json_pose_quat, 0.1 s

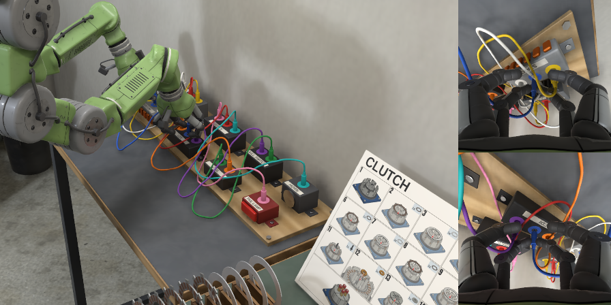R 525 68 69, 34 24 -91, -63 78 -3, 36, tips 18 -26 131, 18 26 130, -18 8 143, -18 -12 145. L 526 292 69, 33 -26 -91, 60 80 -1, 36, tips 18 26 131, 18 -26 130, -18 -12 145, -18 10 143. Base. Camera -161 -1246 904, 45 72 -52, 85 -53 1
{"right": {"position": [0.525, 0.068, 0.069], "rotation": [0.205, -0.330, 0.920, 0.054], "gripper": 0.036, "thumb": [0.018, -0.026, 0.131], "index": [0.018, 0.026, 0.130], "middle": [-0.018, 0.008, 0.143], "ring": [-0.018, -0.012, 0.145]}, "left": {"position": [0.526, 0.292, 0.069], "rotation": [0.202, 0.310, 0.926, -0.073], "gripper": 0.036, "thumb": [0.018, 0.026, 0.131], "index": [0.018, -0.026, 0.130], "middle": [-0.018, -0.012, 0.145], "ring": [-0.018, 0.010, 0.143]}, "base": [0.000, 0.000, 0.000]}

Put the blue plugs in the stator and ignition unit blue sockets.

{"right": {"position": [0.525, 0.068, 0.065], "rotation": [0.200, -0.331, 0.921, 0.054], "thumb": [0.018, -0.026, 0.130], "index": [0.018, 0.026, 0.131], "middle": [-0.018, -0.007, 0.135], "ring": [-0.018, 0.005, 0.137]}, "left": {"position": [0.527, 0.293, 0.066], "rotation": [0.198, 0.310, 0.927, -0.074], "gripper": 0.037, "middle": [-0.018, 0.001, 0.140], "ring": [-0.018, -0.001, 0.138]}}
